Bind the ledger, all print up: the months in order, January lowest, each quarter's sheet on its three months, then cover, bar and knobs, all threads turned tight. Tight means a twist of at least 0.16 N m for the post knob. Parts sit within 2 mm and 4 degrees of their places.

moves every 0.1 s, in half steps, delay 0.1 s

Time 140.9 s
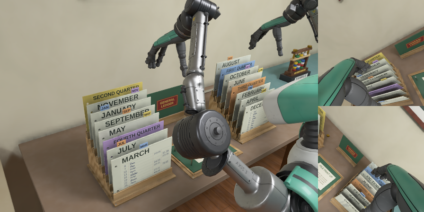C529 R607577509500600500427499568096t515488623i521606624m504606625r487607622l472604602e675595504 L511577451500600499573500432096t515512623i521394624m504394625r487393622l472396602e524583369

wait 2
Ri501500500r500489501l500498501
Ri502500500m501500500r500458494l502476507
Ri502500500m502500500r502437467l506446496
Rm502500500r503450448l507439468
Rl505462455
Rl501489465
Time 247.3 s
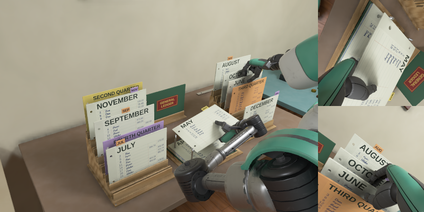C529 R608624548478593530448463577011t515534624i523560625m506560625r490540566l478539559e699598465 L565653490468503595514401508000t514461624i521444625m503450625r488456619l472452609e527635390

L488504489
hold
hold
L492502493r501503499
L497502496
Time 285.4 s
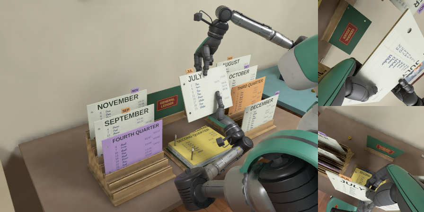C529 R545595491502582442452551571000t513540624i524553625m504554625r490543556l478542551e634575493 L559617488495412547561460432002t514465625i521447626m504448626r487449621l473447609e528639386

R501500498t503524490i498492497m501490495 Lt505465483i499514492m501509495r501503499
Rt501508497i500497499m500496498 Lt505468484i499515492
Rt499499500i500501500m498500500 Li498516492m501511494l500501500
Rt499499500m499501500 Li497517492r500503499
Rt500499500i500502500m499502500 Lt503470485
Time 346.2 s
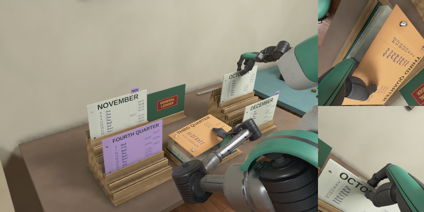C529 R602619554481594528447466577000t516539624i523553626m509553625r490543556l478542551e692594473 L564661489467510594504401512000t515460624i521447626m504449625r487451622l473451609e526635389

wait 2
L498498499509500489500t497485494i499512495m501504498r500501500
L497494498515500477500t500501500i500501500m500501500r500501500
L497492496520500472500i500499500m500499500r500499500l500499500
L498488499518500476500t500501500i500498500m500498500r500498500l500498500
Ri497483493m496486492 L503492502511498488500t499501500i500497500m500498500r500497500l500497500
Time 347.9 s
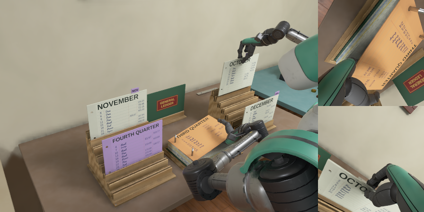C529 R598601552487597519445477580000t517539624i524552626m508553625r490543556l478542551e684590480 L570657495459494591505400496037t515478624i521426625m504427625r487429622l473426610e535636393

R407462436493500496500e438468532 L556500490500510496500m500502500
R405468435495500497500e439464528 L559500460497508496500i500502500
R408468435496500495500t501531485 L558500438497504498500m500501500e514530483
R408472435496500495500 L556504424496502500500e524550470
R405470435495500497500 L550502423500500500500e532556459
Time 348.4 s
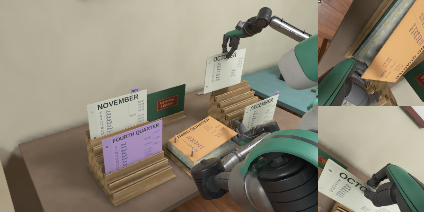C529 R578592538491599512444485581000t517539624i524552626m508553625r490543556l478542551e668581488 L583657493465495593502400496035t515478624i521429625m504428625r487428622l473426609e540639394

R407470436493500496500 L523490446509500508500e521546459
R411472434491500495500 L490474476522498514500e505530466
R421486428485500489500 L470466492528498520500i500499500e491518472
R435500427478500483500t500531485i497486494 L464464494529498521500e486516472
R458512433471500479500 L465468492529498521500e484516471
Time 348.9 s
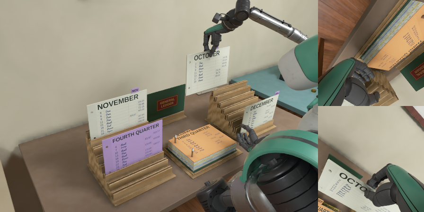C529 R553585519497600504443495582000t517539624i524552626m508553625r490543556l478542551e647572492 L588652480466482592510402485034t515478624i521430625m504429625r487428622l473426609e543649385

R477520439468500480500 L465474492531498522500e483516470
R487524442466500479500t500531484i495489495 L465480489530498524500e475506475
R487526445467500477500 L464482487530498524500
R486524444467500477500 L464482487531498522500
R485524446469500478500 L464484487529498521500
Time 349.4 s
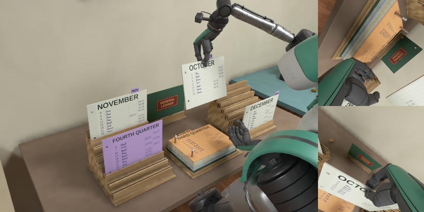C529 R547590503513597479445525580000t516539624i525551625m508553625r490543556l478542551e631569490 L580645477470456584527411463034t515478624i521429625m504429625r487428622l473426609e537651378

R487522454473500483500i496487494 L463484488529498521500
R492516466480500487500 L463484488529498521500
R496508482489500491500 L465484489529498521500
R499502493 L467484489529498521500
L471486491524498518500
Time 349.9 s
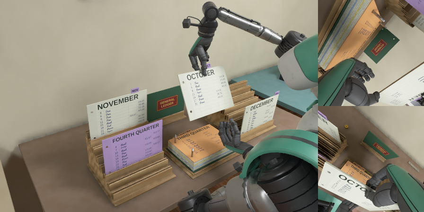C529 R544595491529586458451551571000t516539624i525552625m507553625r490543556l478542551e622570489 L569640473480428567544433440034t515478624i521429625m504429625r487428622l473426609e529648375

L479490493518500513500
L489494496510500506500
hold
hold
hold
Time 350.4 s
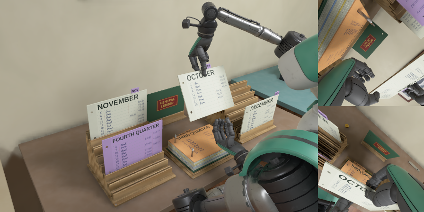C529 R544595491529586458451551571000t516539624i525552625m507553625r490543556l478542551e622570489 L565637471487418556550446432034t515478624i521429625m504429625r487428622l473426609e526646375

hold
hold
R503498499
Ri496488495
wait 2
L494470519498496503500t500496501i500505500m500505500r500506500l500504500
L488442542498494508500
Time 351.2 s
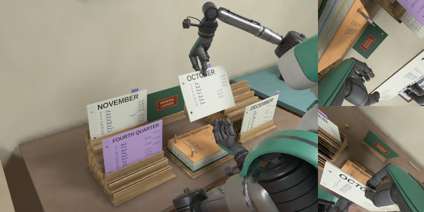C529 R544595491529586458451551571000t516539624i524552626m507553624r490543556l478542551e622570489 L565637471487418556550446432034t515478624i521429625m504429625r487428622l473426609e526646375

L485420556498494508500t500496500i500505500m500505500r500506500l500504500e494468540
L487420557t500495500i500505500m500505500r500506500l500505500
L489426551t500495500i500505500m500505500r500506500l500505500
L492442539t500495500i500505500m500505500r500506500l500505500
L495468520t500495500i500505500m500505500r500506500l500506500
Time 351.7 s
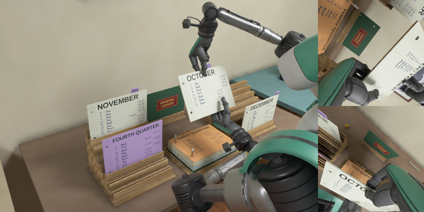C529 R544595491529586458451551571000t516539624i524552626m507553624r490543556l478542551e622570489 L562620484489418556555448435020t515472625i521437625m504437626r487438622l473434610e526640383

L499488506t500495500i500505500m500505500r500506500l500506500
Lt500495500i500505500m500506500r500506500l500506500
Lt500495500i500506500m500506500r500506500l500506500
Lt500495500i500506500m500506500l500506500
Lt500495500i500506500
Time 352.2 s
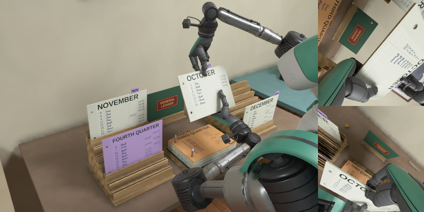C529 R544595491529586458451551571000t516539624i524552626m507553624r490543556l478542551e622570489 L562616487489418556555448435004t515464625i521444626m504445626r487447622l473443610e526638385

Lt500494498i499504499m500502499r500504499l500505500
Lt502481492i499509495m500504497l500504500
Lt503471485i499515492m500507495r501505498
Lt504468484i499516492m501508496r502505498
R500500500t500524489i497490496m498490495 Li497517492m501508496l500501499
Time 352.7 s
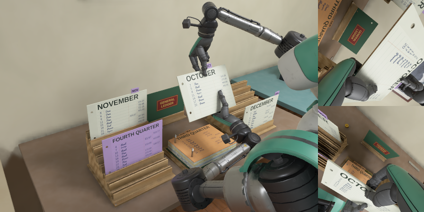C529 R544595491529586458452551571000t516539624i524552626m507552624r490543556l478542551e622570489 L561616487489418556555448435000t516461624i522447625m504448625r487450622l473450610e526638385

Rt500508497i499497499m499496498 Lt502469485
Rt500499500i500501500m500501500
Rt500499500i500502500 Li492516492m500506497
Rt500499500i500502500m500502500
Rt500499500i500502500m500502500
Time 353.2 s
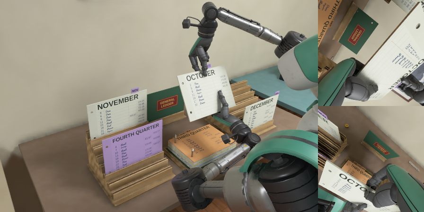C529 R544595491529586458451551571002t516537625i524554626m507554625r490543556l478542551e622570489 L562616487489418557555447435000t518462624i526448625m504449625r488451622l473451609e526638385

Rt499495500i500506500m500505500r500499501l500499501
Rt499496500i500507499m500505500r500499502 Li497520491m501507496r500504498
Rt499498500r500498506l500499504
Ri500501500m499502501r500499504
Rr500497504l501499506 Lt501472486i501522490
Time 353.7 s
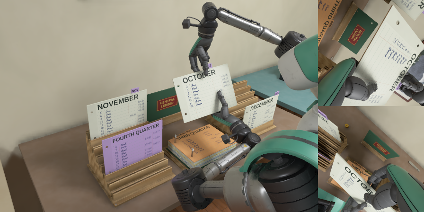C529 R544595491529586458452551571013t515533625i524562625m507559625r490542558l478540552e622570489 L561616487489418556555448435000t517459624i519445626m505449625r488453621l473451609e526638385

Ri499497500r500499505l500500503
R500496500i499497499l500500503
R497484505r500501503l500500502
R489468512i500498499 L501502498
R473446524501500503500 L505522487495500497500t500473486
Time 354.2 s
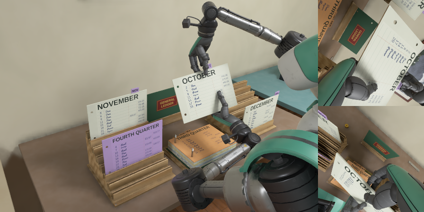C529 R544595491529586458452551571012t515533625i523561626m506560626r490540565l478540558e621570489 L562616487489418556555448435000t517459624i519445626m505449625r488453621l473451609e526638385

R458434527505500507500i500498500l501499501 L508544477490500494500
R433456508514502517500i500500501e457470471 L509548484479500488500
R413488483522506526500e474486481 L511538497473500483500
R405510469527508534500i500501500e482500492 L512530507469500478500t498473486i500523489
R403518469528508536500e482506495 L513530510469500478500
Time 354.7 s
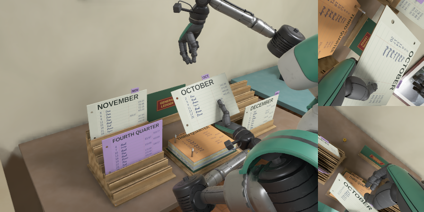C529 R530584495519591464448540575012t515533625i523560626m506560626r490540566l479539560e611564483 L563625484482427566550435443000t518459623i519445626m505449625r488453621l473451609e527642382

R400520465528506536500e482506492 L512528511468502480500
R399520459526506535500 L510530510466502479500
R397522451526506535500 L509528509466500479500
R395526446528506536500 L509528508468500480500
R395528439526506535500e449508469 L510528510468500480500e508490518
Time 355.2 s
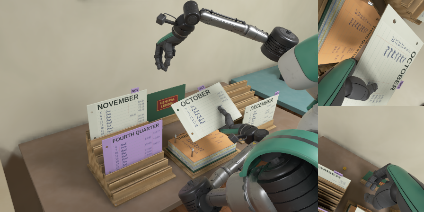C529 R503589486489599487446505584012t515533625i523560625m506560626r490540566l479539560e604565480 L565634488471454584535413465000t518459623i521445626m505449625r488453621l473451609e532645382

R396530432524506534500e441506458 L509530512469500478500e499478527
R399530430523506533500e436510450 L509528512469500478500t497473486r500501499e497472530
R407528432520506530500e436516446 L508528511466502479500e499474527
R424522444517504523500e446516449 L509526512466502479500e500472528
R444518457513502519500e459514459 L508526511468500480500e499470527
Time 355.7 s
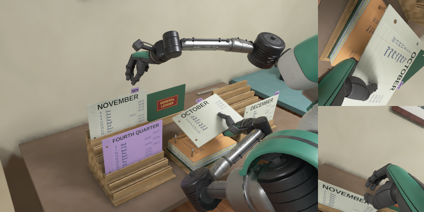C529 R477595471462592508453473584012t515533625i523560625m506560626r490540566l479539560e589568468 L568643491466486593517402492000t518459623i521445626m505449625r487453621l473451609e533640388

R472510477508502511500 L508522511475500484500t496473486e497470526
R491504491 L505516507482500487500e493472521
L504508505489500491500e495482513
hold
hold
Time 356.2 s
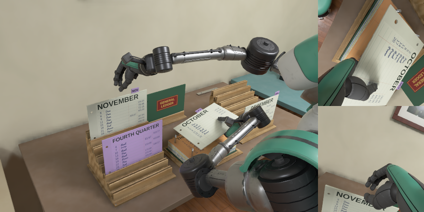C529 R469598466455588514457465583012t515533625i523560625m506560626r490540566l479539560e583570463 L569650493466509594504401511000t518459623i521445626m505449625r487453621l473451609e532634394

Lt495474487r501501500
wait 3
L500498500
hold
R500498500
hold
hold
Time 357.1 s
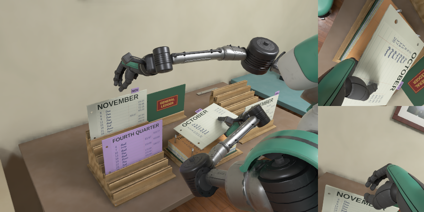C529 R469598466455588514457465583012t515533625i523560625m506560626r490540566l479539560e583570463 L569649493466510594503401512000t517459624i521445626m505449625r488452621l473451609e532634394

R498518503 L489506491497502505500e482486499
R493534508 L476512482492504509500t494474487e466476495
R491544511 L471518482492504509500e468482491
R492542509 L480518487494502506500
R496540507 L491512492497502505500
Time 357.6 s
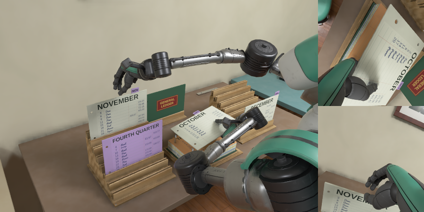C529 R468602467455588514457465583012t515533625i523560625m506560626r490540566l479539560e582572463 L566651491467511594508401515000t517459624i521445626m505449625r488452621l473451609e527631393

R500534504
R502530501
R501528498
R501516498
hold
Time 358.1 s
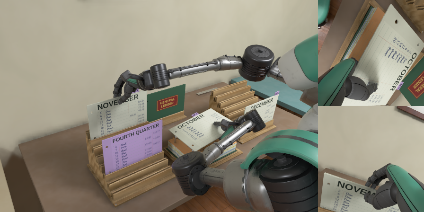C529 R467612469455588514457465583012t515533625i523560625m506560626r490540566l479539560e582576464 L564653490468512594511402516000t517459624i521445626m505449625r488452621l473451609e526631392

R500500500
Lt493474487i498524488m500507497
Rt500503500 L500500500
Rt500506500 L500506500501498498500
L500510500
Rt500505500 L501514498
Rt500505500 L501514498498500499500
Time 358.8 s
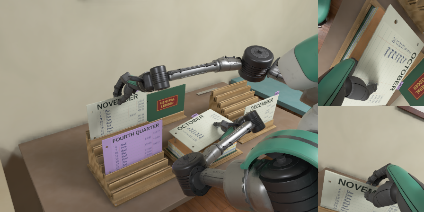C529 R467613468455588515457465583008t515538625i524561626m506561626r490540566l479539560e582577464 L564655490467512594510402516000t516459624i520445626m505449625r488452621l473451609e526631392

Rt500504498i500497499m500497498 L500516500
Rt501512495i499492498m500492497r500500498l500501498 L500516500
Rt503521489i498487495m499487494r500500497l500500497 L501518498
Rt504526486i497485494m499485493l501500497 L499516497
Rr500500497l501500497 L498510499
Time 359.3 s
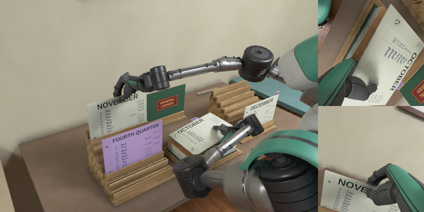C529 R467613469455588515457465583000t515544623i524559625m507559625r490540565l479539558e582577464 L564659490467513594509402517000t516459624i520445626m505449625r488452621l473451609e527633391

Ri498486494m499486493r500500497
Rl500500498
Rr500500497l500500498
Rt503524487l500501498 L500498500503500499500t497481492i499519491m500505497r500501500
L501496498509500489500t497493498i500507498m500502499r500501500
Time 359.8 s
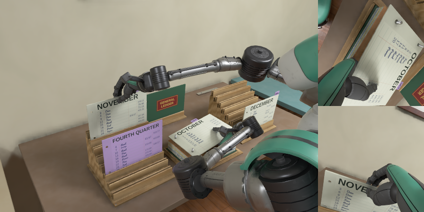C529 R467613468455588514457465583000t515545622i524558625m506558625r490540560l479539554e582577464 L564660490467513594509402517000t516459624i520445626m505449625r488452621l473451609e527633391

Rr500501498l500501498 L499494497514500478500t499500500i499499500m500499500r500499500
L497492496519500474500t499500499i499498500m500498500r500498500l500498500
L498490499518498476500t499501499i499498500m500498500r500497500l500497500
Rr499501499l500501499 L505492503513496489500t499502500i499498500m500498500r500498500l500497500
R501496498 L511492509508494502500t499505500i499495500m500493500r500498498l499493500
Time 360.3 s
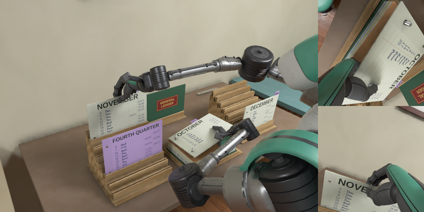C529 R467613468455588514457465583000t515545622i524558625m506558625r491541557l479541552e582577464 L564659490468507595492400505002t517462624i521443626m505446626r488449622l473449609e524636386

R502478501 L514494512505492512500t499511500i500489500m500488499r500487500l499486500
R502452501498498499500r500501499 L515494515504490514500t499515500i501487499m500488499r500483500l499483501
R502426505490496494500e506470497 L516494516506490515500t499511500i501490499m499489500r499480500
R508410514480492487500e507462492 L520492518506490515500i501495499r500489500l501491500
R534418533478492486500 L528492523506496510500r500496500
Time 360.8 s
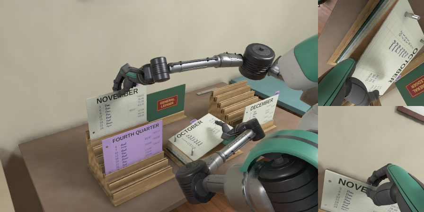C529 R467605469457589511456468584000t515545622i524558625m506558625r490542556l478542551e582574464 L567657493461499592499400499031t515476624i521429626m505432625r487431622l472431610e530636390

R564438550484492488500 L541494530505502503500
R584460563488496493500 L554498523503506499500r500501500l500499500
R593472568491496495500 L562500505501510498500i500501500r500501500
R595480567496498495500e587492565 L563500469499508497500i500502500
R595480565496498495500e590492557 L560500438497506496500e515530481
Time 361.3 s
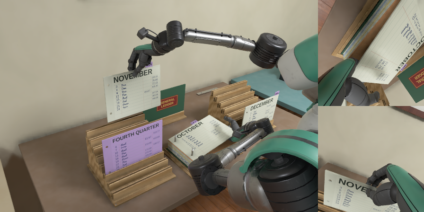C529 R483591480464593496449484584000t515545622i524558625m506558625r490542556l478541551e596568475 L578656497463494593503400495035t515478624i521426625m504429625r487428622l473426609e539635396

R594480562496498495500e587498549 L560502417497502498500i499503500e523548467
R595480565494498494500e587504542 L553500417499500502500e532556459
R596482565494498494500e585508536 L526490446509498508500e523548460
R596482561491498495500e582508530 L490476476520498513500e502532467
R595494544484498488500e571508521 L470468492528498520500e489520471
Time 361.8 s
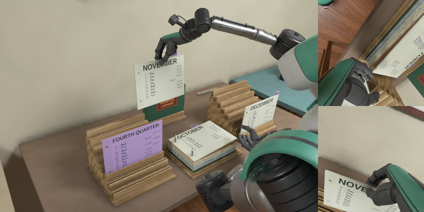C529 R507586497468594492447489584000t515545622i524557624m506558625r490542556l478541551e618568487 L591655480465494594503400494034t515478624i521429626m504429625r487428622l473426609e544646388

R588506522476498482500 L464466494528498523500i500499500e484516471
R574516495469498478500 L465468492531498522500e484516471
R560522479467498477500 L465474489531498522500e484518468
R553526470465498476500t504524488m499485493r500501500 L463480488531498522500e483518465
R552526472466498474500 L463484488531498522500e483514465
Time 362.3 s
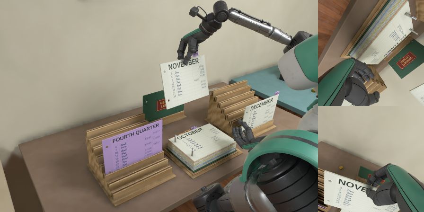C529 R529588500481594472446514583000t515545622i524557624m506558625r490542556l478541551e631571491 L582646478468464588521407470034t515478624i521429626m504429625r487428622l473426609e540650381

R552528472466500474500 L466486488531498522500e478506474
R550528473467500477500 L467486489530498524500
R543524476472498480500 L466486488528498523500
R533518482479498484500 L465486489529498521500
R518510489 L465486489529498521500
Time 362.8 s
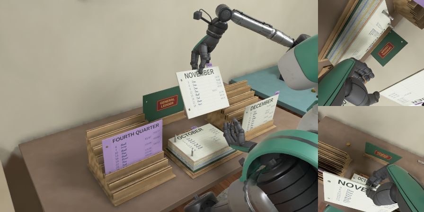C529 R541594493497585448450544575000t515544623i524556624m507558625r490543556l478541551e635574492 L574642475475439575537422449034t515478624i521428626m504429625r487428622l473426609e534651375

L466486490529498521500
R501500498498500499500 L471488491524498518500
L479490493518500513500
L489494496
R500498500t505525487m498485491 L497498498503500502500
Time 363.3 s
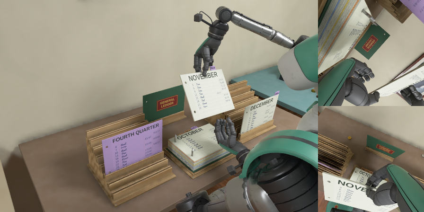C529 R545596491502582442452551571000t515544623i524556624m507558625r490543556l478541551e635574493 L566637472487419557550445433034t515478624i521428626m504429625r487428622l473426609e528649374

hold
hold
L499476511489492503500t500498501i500503500m500503500r500503500l500503500
L496450523479486509500t500496501i500506500m500505500r500505500l500505500
L493428542477486508500t500496500m500505500r500505500e500480532
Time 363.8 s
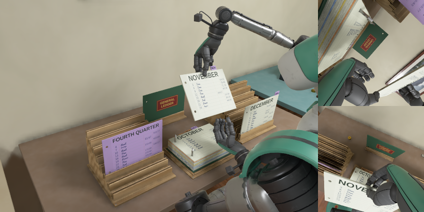C529 R545596491502582442452551571000t514544623i524556624m503558625r490543556l478541551e635574493 L566636473487419557552445435033t515477624i521429626m504429625r487429622l473427609e528648374

L490422554483490506500t500494500i501506500m500505500r500505500l500505500e502472542
L489428556t500494500i501506500m500505500r500505500l500505500
L490444547497498501500i500506500m500505500r500505500l500505500
L493468528t500495500i500506500m500505500r500505500l500505500
L497486510t500495500i500506500m500505500r500505500l500505500
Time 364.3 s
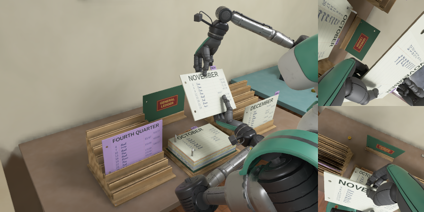C529 R545596491502582442452551571000t514544623i524556624m503558624r490543556l478541551e635574493 L563619485486426566559441446016t515470625i521439626m504437625r487437622l473435609e529643383

Lt500495500i500506500m500505500r500505500l500505500
Lt500494500i500506500m500505500r500505500l500505500
Lt500494500i500506500m500505500r500505500l500505500
Lt500496500m500505500r500505500l500505500
Lt500493497i499506498m500501499r500507500l500507500
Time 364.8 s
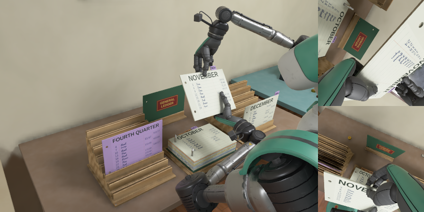C529 R545596491502582442452551571000t514544623i524556624m503558625r490543556l478541551e635574493 L563617486486426566559440446002t515463625i521446626m504445626r487445622l473443609e529642384

Rm502484491 Lt502481492i498512495m500503497
Lt504470485i498517492m500506496
Lt504467484i499518492r501506497
Rt504519491i498491496m501488493 Li499519491m501506497r502507497l500501500
Rt501507498i499497499m500496498
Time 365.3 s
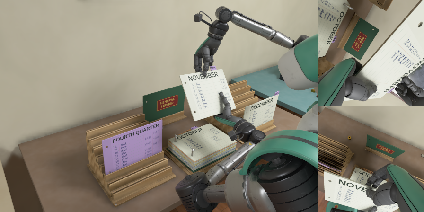C529 R545596491502582442452551571000t514544623i524556624m505558625r490543556l478541550e635574493 L563617486486426566560440446000t515461624i519448626m504448624r487449622l473449609e529642384

Rt500499500i500501500m499500500
Rt500499500i500501500m499501500
Rt500498500i500501500m499501500
hold
Rm500500499
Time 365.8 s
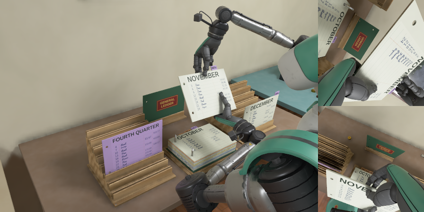C529 R545596491502582442452551571003t514542623i524560625m504561625r490543556l478541551e635574493 L563617486486426566559440446000t515460624i520447626m505448624r488451622l473450609e529642384

Lt503471485i500522490
Ri500499499m500498500
hold
R500498500
R500486509
R501470519 L501502498498500499500
R508450534502500501500 L506520485495500497500
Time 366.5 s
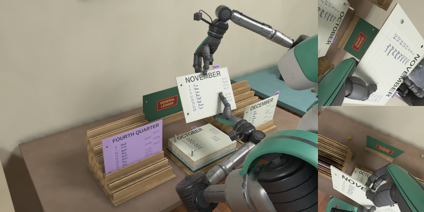C529 R545594492502582442452551571003t514541623i524560624m504559625r490543556l478541551e635574492 L563617486486426566559440446000t516459624i519446626m505448624r488451622l473450609e529642384

R521442544508500502500 L509538475491500495500t502472486
R559468533520500505500t500496500i500500501m501500500r500498502l500499501 L513542482484500488500t501472486i499524489
R599506512532498509500t501494501m502501500r500497504l500499503 L511536497478500483500
R622530500538498510500t501494501r500497504l501497504e645530494 L513530510473502478500
R626536497540498511500t501496501i500501501r500499506l501499506 L514528512472502477500
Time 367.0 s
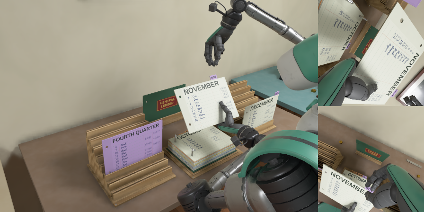C529 R559589500498590456450537578007t515537624i524559625m505559625r490541559l478540553e644573492 L565627484479437575553428455000t517459624i522445627m505448624r488452622l473450609e531646381

R621538497538498510500l500500504 L511526513472500477500i497523489
R616542498536498509500m500501500l500500502 L508526511472500477500e512494516
R612546505536498509500t500499500r500500502l500500502 L507528513472502477500e501482523
R611552514536498509500r500500502 L507526513473502478500e497476526
R607560526535498508500 L507526513472500480500t499472486i499525488m500505498r500502499e499478527
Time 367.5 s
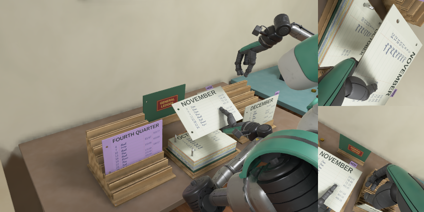C529 R589600501489599489447503585011t515534624i524560626m506560625r490540565l478539558e681586482 L567635488470464588535410475000t517459624i520445627m505448624r488453621l473450609e534645383

R600564535532498509500l500500501 L508526514471500479500e499476527
R592570545530498508500 L508528514472502477500e499474527
R584572550530500508500 L506526515472502477500e499472527
R579574551528500507500 L507524513473500478500e499472527
R576570549526500507500 L507524513472500480500e500474525
